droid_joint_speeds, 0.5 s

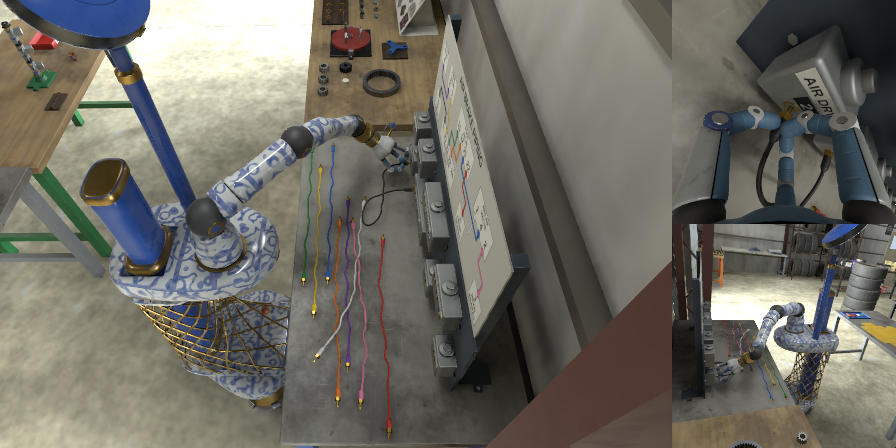R joints -42 73 17 52 99 -53 -16, 660 435 75, 76 -13 -63, 18 -90 40, 5, tips 0 -13 134, 4 2 125, -10 10 133. Torso joints 571. Base. Camera 475 -745 1305, -4 59 -81, 100 3 -3

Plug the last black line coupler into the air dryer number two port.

[-0.04, 0.00, -0.06, 0.04, -0.09, 0.01, 0.13, 1.00, 0.000, 0.000, 0.000, 0.001, 0.000, 0.003, 0.000, 0.000, 0.000, 0.000, 0.000, 0.000, 0.000]
